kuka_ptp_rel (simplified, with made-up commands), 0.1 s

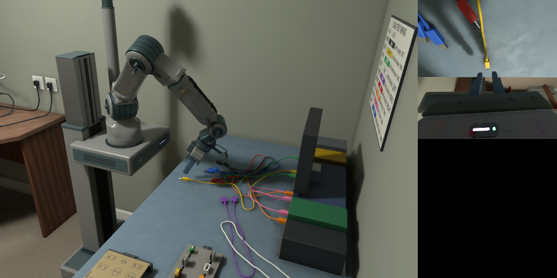R joints 42 44 46 120 -36 66 -160, 382 -58 55, -49 -7 -87, 15 -99 -1, 21. Torso joints 522. Base. Camera 838 -1073 710, -31 85 -43, 93 36 3

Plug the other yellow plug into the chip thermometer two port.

PTP_REL {A1 -0.62, A2 1.19, A3 -0.85, A4 -0.14, A5 -0.94, A6 -0.91, A7 0.62}
